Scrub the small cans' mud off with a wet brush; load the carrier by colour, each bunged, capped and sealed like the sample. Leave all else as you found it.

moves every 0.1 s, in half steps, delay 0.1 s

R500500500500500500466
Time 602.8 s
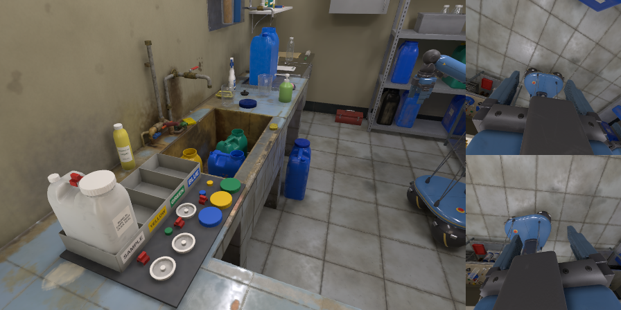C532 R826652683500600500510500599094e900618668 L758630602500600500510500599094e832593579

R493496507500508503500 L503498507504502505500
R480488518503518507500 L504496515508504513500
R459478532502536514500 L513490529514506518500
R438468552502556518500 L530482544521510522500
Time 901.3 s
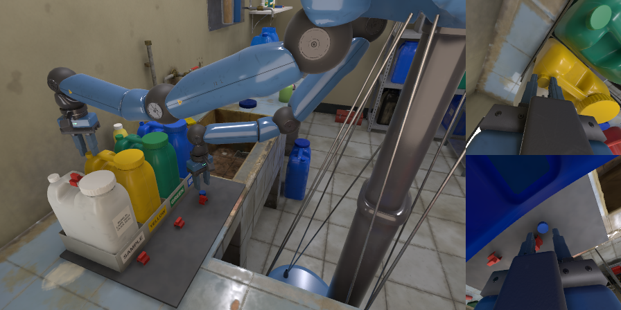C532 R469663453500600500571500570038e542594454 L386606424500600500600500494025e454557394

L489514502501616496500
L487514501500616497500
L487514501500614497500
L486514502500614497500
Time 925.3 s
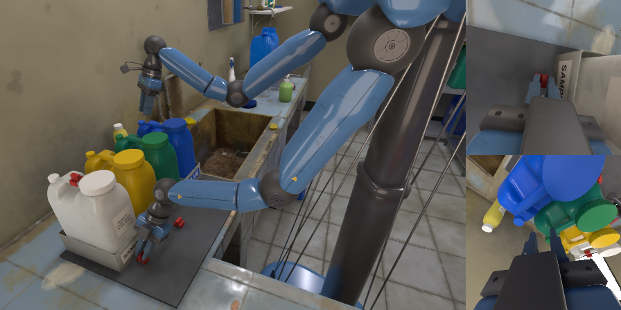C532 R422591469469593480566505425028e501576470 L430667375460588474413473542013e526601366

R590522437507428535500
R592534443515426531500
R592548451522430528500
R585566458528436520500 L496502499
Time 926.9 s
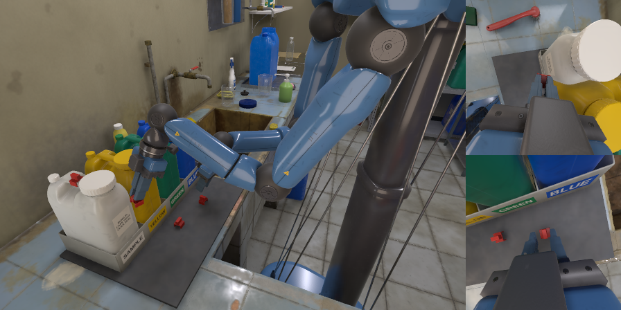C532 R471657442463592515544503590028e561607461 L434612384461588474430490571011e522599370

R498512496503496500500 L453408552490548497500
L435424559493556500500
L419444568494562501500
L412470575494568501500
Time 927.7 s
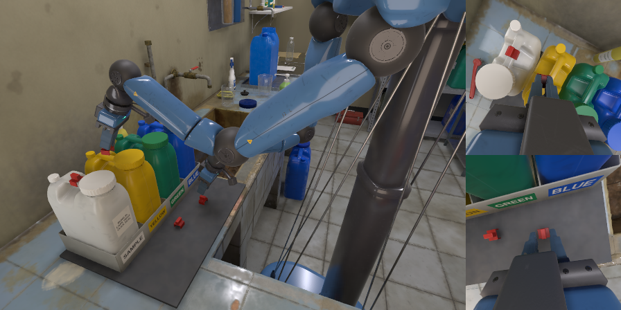C532 R471659442463591517540500591028e561607461 L407592414455589507516500599011e497580379

L476530537499538492500
L488520516501520496500
hold
hold
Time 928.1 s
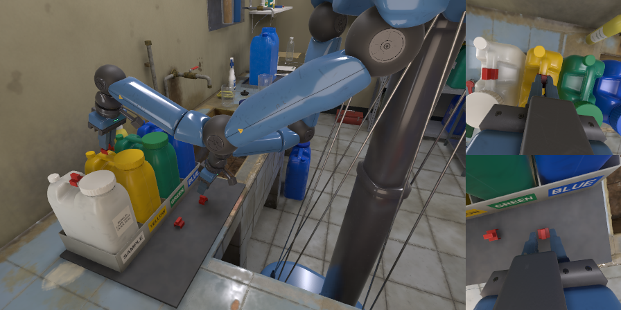C532 R471659442463591517541500591028e561607461 L402597422463591516540500591011e491572381

hold
hold
hold
L493506500
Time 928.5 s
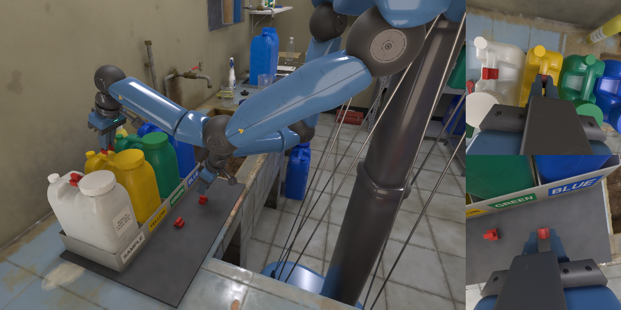C532 R471659442463591517541500591028e561607461 L403597421463591516540500592011e491572381

R497508498
hold
hold
hold
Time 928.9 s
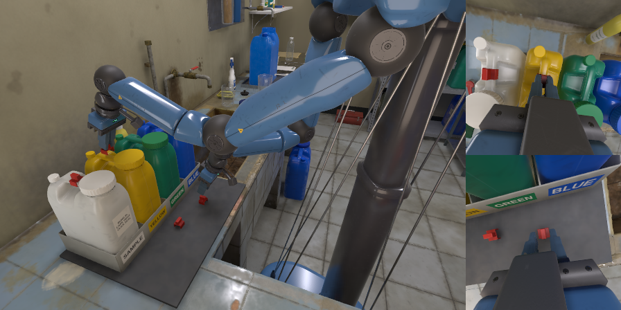C532 R471659442463591517541500591028e561607461 L402597422463591516540500592011e491572381

L496510499
L497516498
L498522499
L498526499500502500500
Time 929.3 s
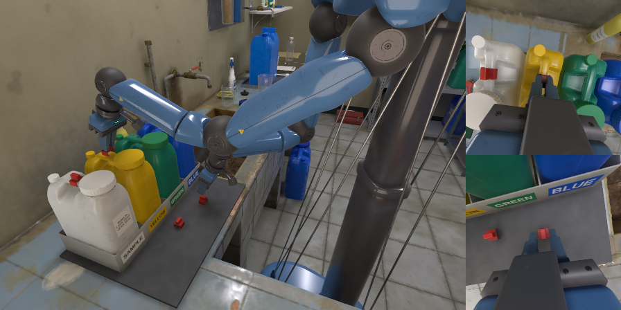C532 R471659442463591517541500591028e561607461 L403599421463591516540500592011e491573381

L498528499
L497530498
L496530499
L496532499
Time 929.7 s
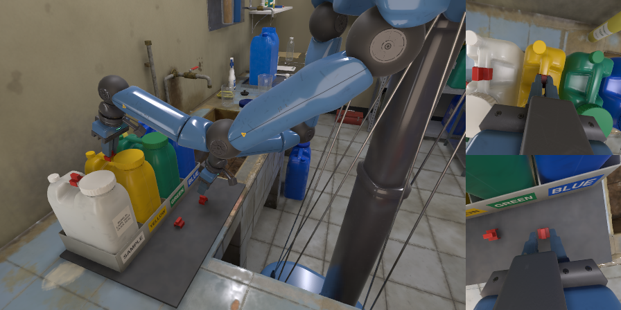C532 R471659442463591517541500591028e561607461 L403604421463591517541500591011e493575380

R494506498 L497540498
L497552498
L495558496
L495562496
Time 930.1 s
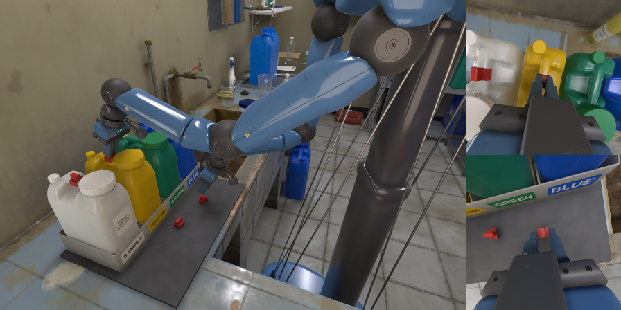C532 R472659442463591517540500591028e561607461 L403604421460590517541501591011e494575380

L497564498
L497562498497500490500
L497558498
L497550498
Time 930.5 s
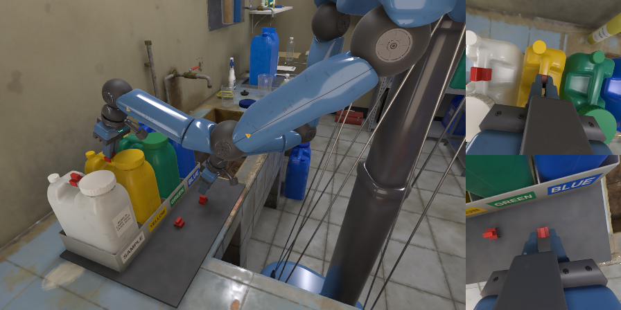C532 R472659442462591517541500591028e561607461 L403604421459590518541501591011e494576380

L497534498
L497518498
L497506498
L496494499
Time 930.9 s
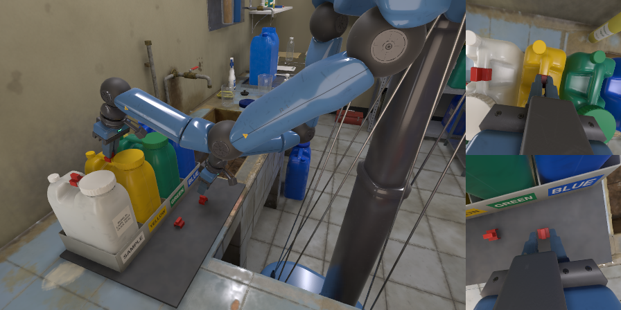C532 R471659442463591517541500591028e561607461 L403604421461591516541501591011e494576380

L497488498
L497488498
L498494499
hold
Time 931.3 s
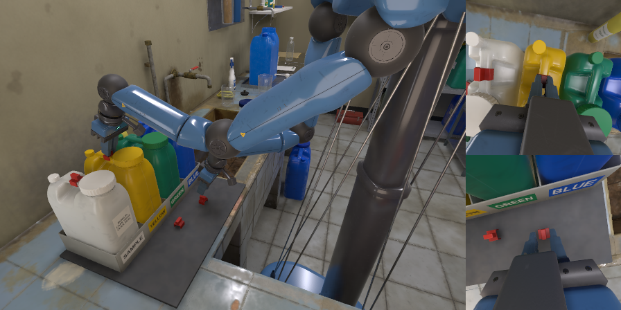C532 R471659442463591517541500591028e561607461 L403602421463591516541500591011e493575380

hold
hold
R498518496 L496508499
R496532495 L497514498
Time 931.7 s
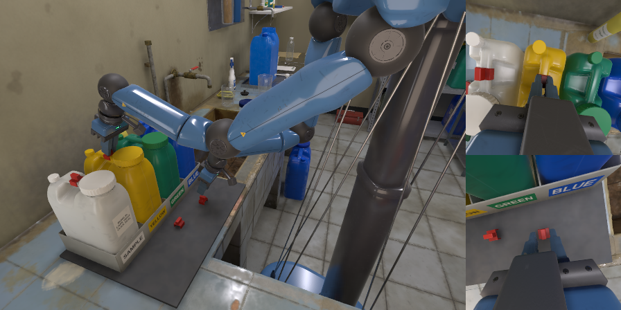C532 R471659442463591517541500591028e561607461 L403602421462591516541500591011e493574380

R496540495 L498516499
R496542495500502500500 L498514499500500497516
R498534496 L497510498
R497522498498500499473
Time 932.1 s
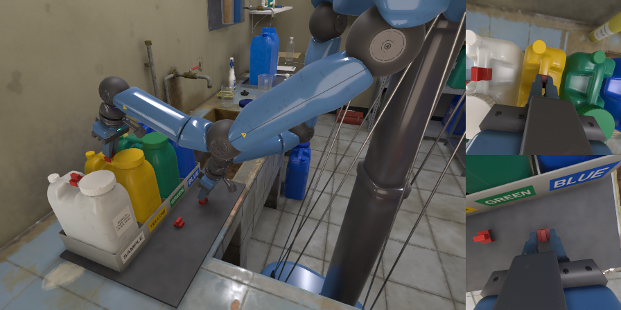C532 R471667441463591517541499591028e561607460 L403604421462591516541501591011e493575380

hold
R495508496500500500500
hold
hold
